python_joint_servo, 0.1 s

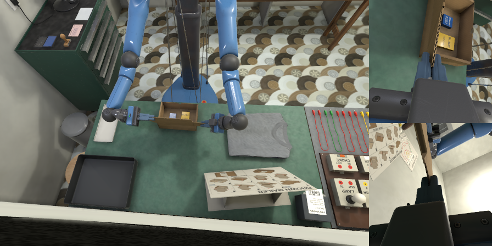R joints 10 50 36 89 -100 103, 686 -97 252, 0 100 0, -95 0 30, 2. L joints 9 53 39 45 -111 -82, 655 158 155, -22 -71 -67, -95 0 31, 6. Torso joints 653. Base. Camera 1107 158 1088, -43 -10 -90, -11 99 -6
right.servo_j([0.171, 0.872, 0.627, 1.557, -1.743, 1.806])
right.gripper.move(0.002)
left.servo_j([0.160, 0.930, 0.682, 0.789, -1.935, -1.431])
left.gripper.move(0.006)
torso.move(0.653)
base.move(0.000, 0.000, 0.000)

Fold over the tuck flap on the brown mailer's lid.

right.servo_j([0.174, 0.807, 0.761, 1.573, -1.747, 1.721])
right.gripper.move(0.000)
left.servo_j([0.161, 0.889, 0.771, 0.797, -1.952, -1.415])
left.gripper.move(0.000)
